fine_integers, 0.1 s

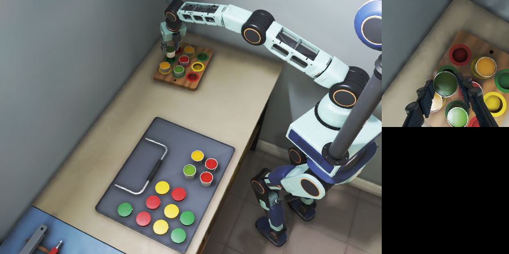R 764 209 887, 29 -8 -95, -24 -97 0, 46. Base. Camera -281 912 2072, 45 -35 -82, -62 -79 0
76354,20870,88736,30431,-3627,4716,4570,0,0,0

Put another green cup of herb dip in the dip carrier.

77342,20348,88836,30425,-3619,4860,4453,-3,2,1
